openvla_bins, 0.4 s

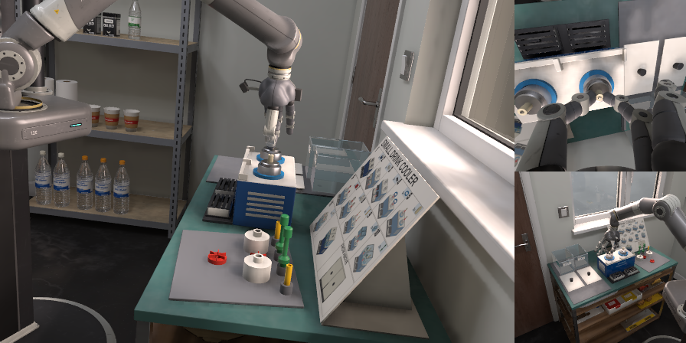R 43 -89 1339, -8 90 43, 24 -40 88, 9, tips 0 -19 175, 30 105 172, 0 14 178, -30 100 174. Base. Camera 507, 11 -95 -31

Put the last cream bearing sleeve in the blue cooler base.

128 128 128 128 128 128 18 128 123 129 128 124 132 128 134 131 128 128 128 128 128 128
